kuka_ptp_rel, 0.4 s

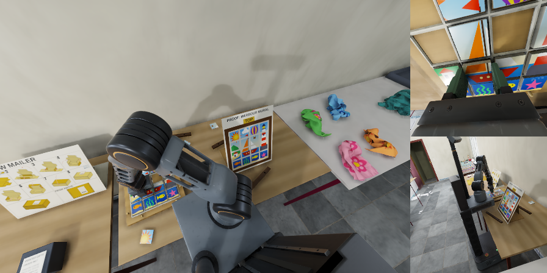R joints -48 38 118 0 24 54, 323 291 42, 0 0 -100, -10 -100 0, 48. Torso joints 584. Base. Camera 5 131 753, 53 -29 -80, -48 -88 0

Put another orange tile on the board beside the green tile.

PTP_REL {A1 -0.01, A2 0.34, A3 -0.15, A4 -0.02, A5 -0.13, A6 0.06}
GRIP(63.5)
